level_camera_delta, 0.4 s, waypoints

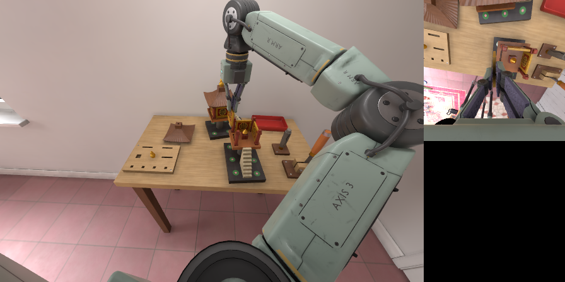R 71 276 480, 0 100 0, 99 0 13, 5. Base. Camera 547, 0 68 73, 100 0 0

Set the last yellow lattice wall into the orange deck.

R524517498500509499497 B500500500
